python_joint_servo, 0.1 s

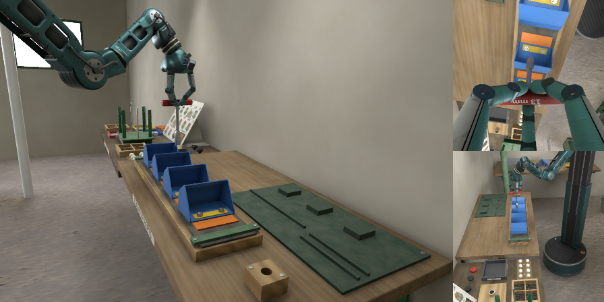R joints 15 40 90 -29 -97 -139, 583 -183 1149, 8 1 -100, -40 91 -2, 15, tips 0 -10 150, 11 6 150, -22 13 154. Torso joints 841. Base. Camera -267 -616 1242, 92 29 -26, 31 -95 4
arm.servo_j([0.258, 0.700, 1.565, -0.505, -1.697, -2.430])
arm.gripper.move(0.015)
arm.move_thumb(0.000, -0.010, 0.150)
arm.move_index(0.011, 0.006, 0.150)
arm.move_middle(-0.022, 0.013, 0.154)
torso.move(0.841)
base.move(0.000, 0.000, 0.000)

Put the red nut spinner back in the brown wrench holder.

arm.servo_j([0.257, 0.695, 1.560, -0.510, -1.693, -2.419])
arm.gripper.move(0.000)
arm.move_thumb(-0.002, -0.009, 0.149)
arm.move_index(-0.002, 0.007, 0.145)
arm.move_middle(0.004, 0.002, 0.140)
